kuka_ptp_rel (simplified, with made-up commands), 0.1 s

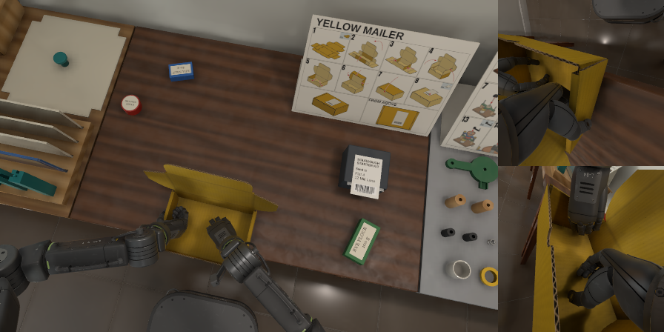R joints 20 31 -53 108 30 -58 8, 422 -38 794, 0 0 -100, 68 74 0, 32, tips 14 19 104, 17 62 105, 4 66 105, -10 67 102, -23 68 92. L joints 40 38 -77 112 19 -69 -42, 458 110 818, 69 41 -60, 5 79 61, 12, tips 14 -28 102, 16 -55 105, 3 -50 103, -10 -50 102, -23 -52 91. Torso joints 762. Base. Camera 342 -141 1830, 28 6 -96, 20 -98 0

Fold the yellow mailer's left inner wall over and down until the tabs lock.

R: GRIP(39.8)
L: PTP_REL {A1 -0.05, A2 -0.06, A3 -0.02, A4 -0.01, A5 -0.22, A6 -0.10, A7 0.17}
L: GRIP(13.3)
L: SET_thumb({thumb_x 0.1, thumb_y 1.0, thumb_z 0.1})
L: SET_index({index_x 0.0, index_y -1.1, index_z -0.2})
L: SET_middle({middle_x 0.0, middle_y -1.1, middle_z -0.3})
L: SET_ring({ring_x 0.0, ring_y -1.0, ring_z 0.0})
L: SET_little({little_x 0.0, little_y -1.0, little_z 0.0})
